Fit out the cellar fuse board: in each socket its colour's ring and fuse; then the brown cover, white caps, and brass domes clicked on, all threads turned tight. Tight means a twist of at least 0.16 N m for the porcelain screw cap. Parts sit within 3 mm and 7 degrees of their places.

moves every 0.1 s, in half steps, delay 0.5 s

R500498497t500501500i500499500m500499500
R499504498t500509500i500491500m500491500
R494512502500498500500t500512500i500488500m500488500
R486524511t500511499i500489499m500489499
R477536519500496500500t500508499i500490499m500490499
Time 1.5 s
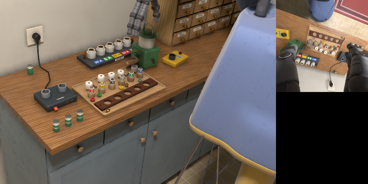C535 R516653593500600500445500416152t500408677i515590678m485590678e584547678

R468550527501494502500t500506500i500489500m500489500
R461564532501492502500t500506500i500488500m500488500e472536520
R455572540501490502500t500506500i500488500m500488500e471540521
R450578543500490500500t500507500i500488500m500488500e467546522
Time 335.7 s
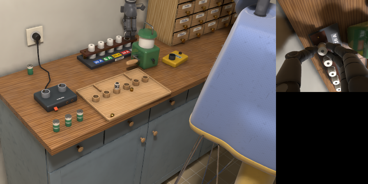C535 R500716700500600500522500402022t500477677i515520677m485522678e603605723

R499496496502592499500e496484495
R499496496502592499500
R499496496500570500500e498506501
R499496498500534500500
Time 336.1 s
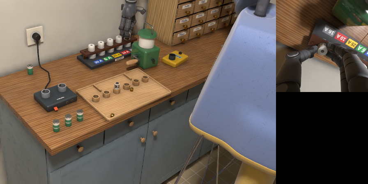C535 R500716699500600500452500412022t500477677i515520677m485522678e603609724

hold
hold
R499494498501494502500t500513495i500492498m500491497e497494497
R500490500501484502500t500504499i500498499m500497499e502476493
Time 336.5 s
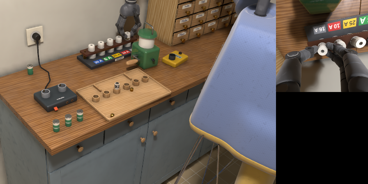C535 R500716699500600500409500460022t500477676i515520677m485522678e603608724

R500488500502456499500t500499500i500501500m500501500e495464488
R498486501502428499500t500498500i500502500m500502500e493468488
R497484500502410499500t500498500i500502500m500503500e494474489
R500488500500402500500e499480493
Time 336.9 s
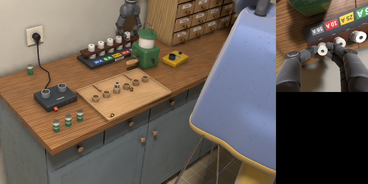C535 R500716699500600500406500467022t500477676i515520677m485522678e603608724

R500490500500400500500e499482493
R499494498501398502500e496484493
R497494497503398500500i500501500
R499494496503398500500
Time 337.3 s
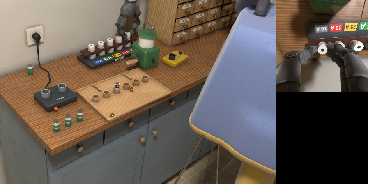C535 R500715699500600500424500435028t500474677i515523678m485524678e603602722

R499498496500400500500e494484492
R500498497500402500500t500499500i500501500
R499496496500404500500e496498498
R499496496503404500500
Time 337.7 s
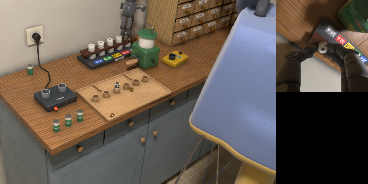C535 R500714700500600500486500401029t500474677i515524678m485526678e603597720

R499498496503402500500
R499496496500400500500e495482491
R501496494500400500500
R501496494501398502500
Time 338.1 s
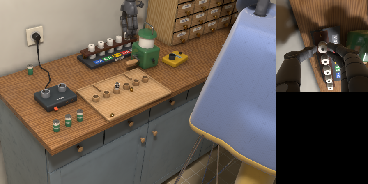C535 R499713700500600500555500416030t500473677i515525678m485526678e602592718

R502498496500398500500e494480489
R502498496502398499500
R501498494503400500500
R501502494501400502500e493484488
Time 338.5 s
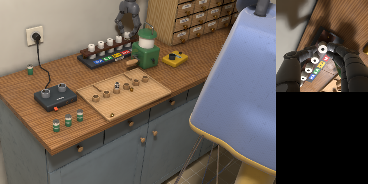C535 R499713699500600500598500482031t500473677i515526678m485526678e601589716

R503506497500398500500
R503504497500398500500
R502504496500420500500
R500500497500460500500
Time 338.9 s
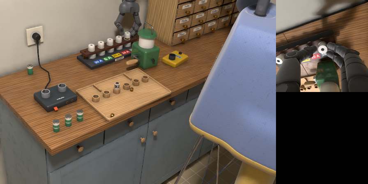C535 R499714699500600501589500545031t500473677i515526678m485526678e600585714

hold
hold
hold
R502498496500506500500t500506500i500495500m500494500
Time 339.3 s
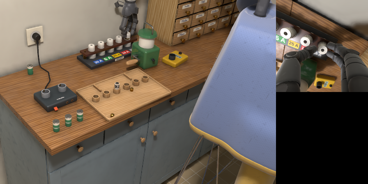C535 R499715699500600500538500593031t500473677i515526678m485526678e599581712

R500498497500516500500e502518512
R500496497500532500500t500506500i500495500m500494500
R500498497500550500500t500504498i500498499m500496498
R499498498500574500500t500511495i500493497m500492496
R499498498500592500500t500517493i500488496m500487495
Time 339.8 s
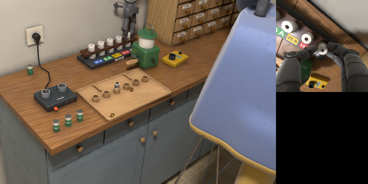C535 R499715699500600500529500596031t500473677i515526678m485526678e598580711

R499498498500600500500t500518492i500487495m500486495e501528514
R500496500500602500500t500518493
R500496500500604500500
R502496499500604500500e503528513
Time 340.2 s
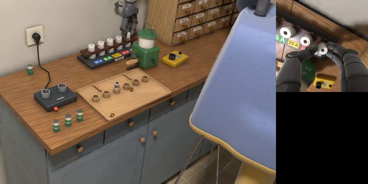C535 R499715699500600500549500587025t500476678i515523679m485523679e599583713

R502496499500604500500
R502496499500604500500
R502496499500602500500e503524510
R502496499500602500500
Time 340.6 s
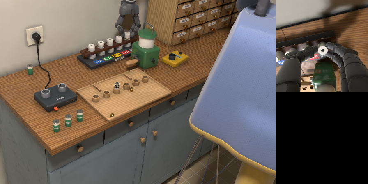C535 R499716699500600500593500536023t500477676i515522678m485523678e600588716

R502496499500604500500
R502496499500604500500e503524510
R503496497500602500500
R503496497500600500500e501520507
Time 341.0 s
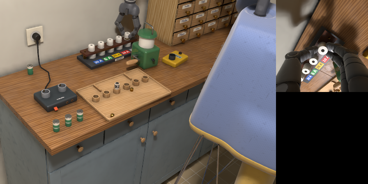C535 R499716699500600500593500462023t500477676i515522678m485523678e601594719

R502496496499600498500
R502496496500598500500e501520507
R502496496500598500500
R502496496498598501500e504520507
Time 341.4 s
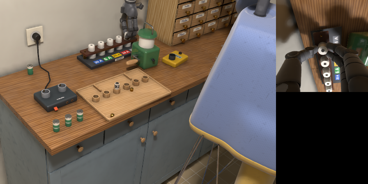C535 R499716700500600501534501406023t500477676i515522678m485523678e602599721

R502496496498600501500
R502496496500600500500
R501496494499598498500e497522505
R499496496500598500500
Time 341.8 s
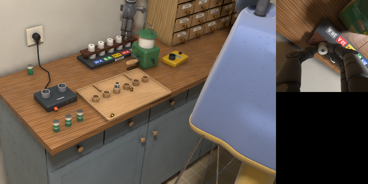C535 R500716700500600501472501404023t500477676i515522678m485523678e603602722

R499496496500598500500e501514504
R499496496498598501500
R499496496498598501500
R500496497500588500500e501516504
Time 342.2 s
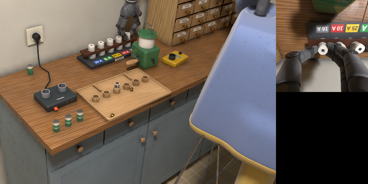C535 R500716699500600501416500446023t500477676i515522678m485523678e603606724

R499496498500552500500
hold
hold
R500498497500500500500
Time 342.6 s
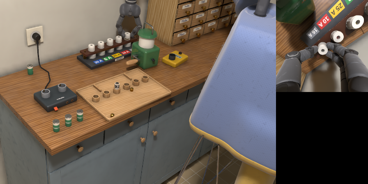C535 R500716699500600500402500522023t500477676i515522677m485523678e603610725

hold
hold
hold
hold
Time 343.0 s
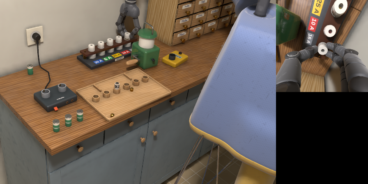C535 R500716699500600500414500552023t500477676i515522677m485523678e603611725

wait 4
R500496497500496500500t500510497i500492498m500491498e503496500
R499494498501486502500t500502500i500499500m500498500e505480496
R500492500501456502500t500499500i500501500m500501500e500466490
R500490500500428500500t500498500i500502500m500503500e501470492
R500488500500412500500t500499499e501480494
R502488499500406500500e502486496
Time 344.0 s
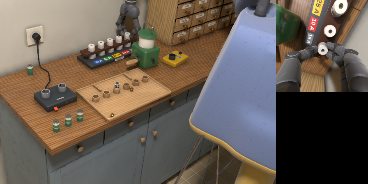C535 R500716699501600500414500552023t500477676i515522677m485523678e603610725

R502490499501402502500e501484494
R500492497501402502500t500499500e498484494
R500494497502402499500i500501500e496486495
R499494498502400499500
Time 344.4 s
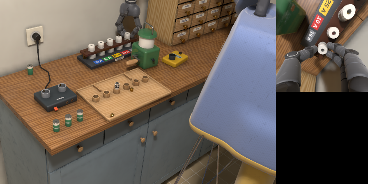C535 R500716699500600500403500525027t500474677i515524678m485524678e603605723

R500498500500400500500i500501500e496486493
R499498498500398500500
R499496498501398502500
R497494497501400502500e494482492
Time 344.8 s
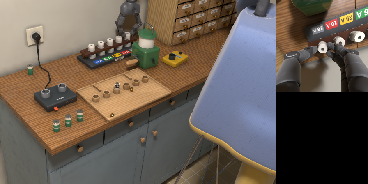C535 R500714699500600500410500457028t500474676i515524678m485526678e603601722

R499498496503406500500
R499496496502408499500
R500498497500406500500e497502500
R499496498500400500500
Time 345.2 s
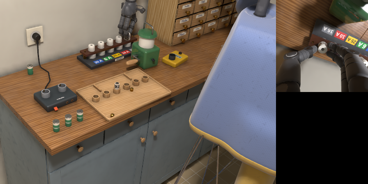C535 R500714700500600500461500408030t500473676i515525678m485526678e603597720

R499498496501398502500
R498496494501398502500e494482489
R501496494502398499500
R499496496502398499500
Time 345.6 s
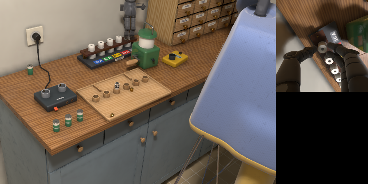C535 R499714699500600501529501404030t500473676i515525678m485526678e601593718

R501498494500398500500e494480489
R502498496500398500500
R502494496501398502500
R502496496501398502500e495480488
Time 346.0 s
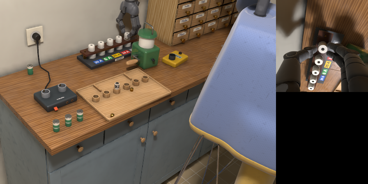C535 R499714699500600500585500448030t500473676i515525678m485526678e601590717

R502498496500398500500
R502500496500398500500
R502504496500398500500e490480485
R502504496501398502500
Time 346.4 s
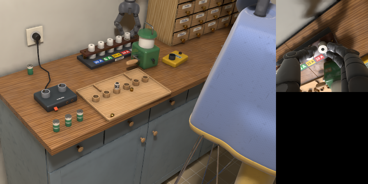C535 R499714699500600500598500519030t500473676i515525678m485526678e599585714

R502504496501398502500
R503504497500424500500
R502500499500464500500
hold
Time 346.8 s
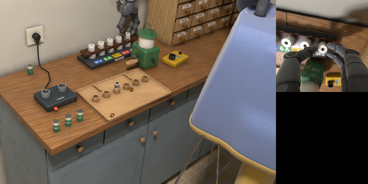C535 R499715699500600500559500580030t500473676i515525678m485526678e599580711

hold
Ri500499500m500499500
R499496496502506499500t500504500i500495500m500495500
R499496496502516499500e501522514
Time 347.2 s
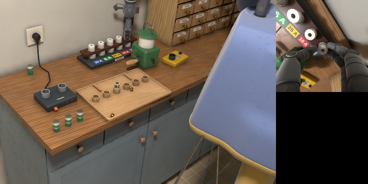C535 R500716698500600500496500600030t500473676i515525678m485526678e597576708

R500498497500532500500t500499500i500495500m500499500e511550532
R502498499500550500500t500502499i500498499m500496498e517568543
R502498499500572500500t500509497i500494498m500490497
R500498497500592500500t500517494i500490496m500487495
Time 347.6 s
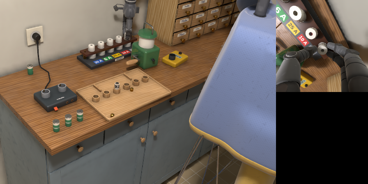C535 R500716699500600500492500600030t500473676i515525678m485526678e597576708

R499498496500600500500t500518493i500489496m500486495
R499498496500602500500i500489496e501530514
R500498497500602500500t500516494
R500496497500602500500
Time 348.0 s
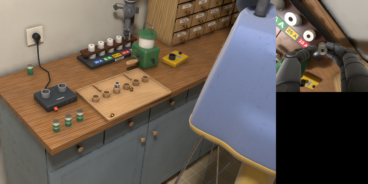C535 R499716699500600500514500599027t500474676i515521678m485524678e599583713

R502496499498602501500e505526512
R502498499498602501500
R500496497500600500500e498510504
R500498497500594500500
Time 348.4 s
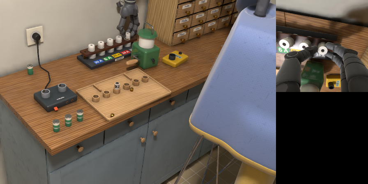C535 R499716699500600501574500568023t500476676i515521678m485523678e600590717

R500498497500592500500e499514506
R502496499500596500500
R502496499500600500500
R500498497498602501500e503526510
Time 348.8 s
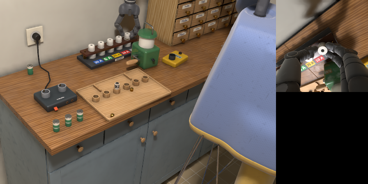C535 R499716699500600500600500500023t500476676i515521677m485523678e601595719

R500498497498602501500
R500496497500602500500e501522507
R500496497500602500500
R500498497500604500500e504518507
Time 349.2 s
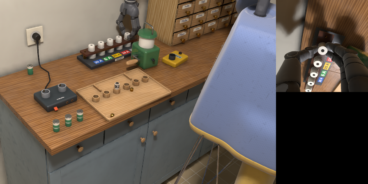C535 R499717699500600501577500437023t500476676i515521677m485523678e601597720

R500498497500604500500
R500496497500600500500
R500496497498598501500e504522507
R500498497498598501500
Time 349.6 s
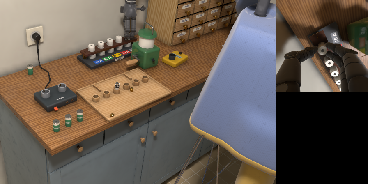C535 R500717700500600500515500401023t500476676i515521677m485523678e602602722

R500496497500598500500
R500496497500598500500e498518504
R500498497500598500500
R500496497500598500500e497514503
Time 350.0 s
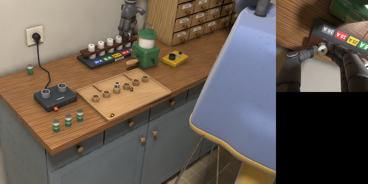C535 R500717699500600501444501417023t500476676i515521677m485523678e603605723

R500496497500596500500e497490497
R500498497500590500500e499484496
R500496497500560500500
hold
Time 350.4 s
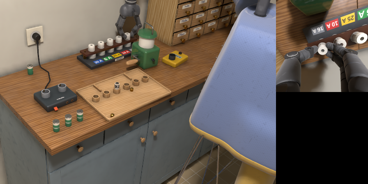C535 R500717699500600500404500473023t500476676i515521677m485523678e603609724

Rt500515495i500490497m500488496
R502496499501500502500i500489496m500487496
Rt500516494
hold
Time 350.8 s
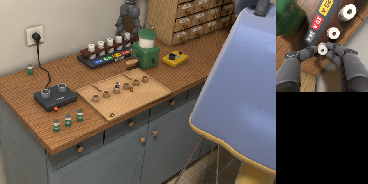C535 R500717698500600500411500546023t500476676i515521677m485523678e603608724

Rt500513495i500491497m500489497
R500496500500496500500t500505499i500496499m500496499e497494497
R500496500500488500500t500499500i500501500m500501500e496480493
R502494499502458499500t500498500i500502500m500502500e495466488
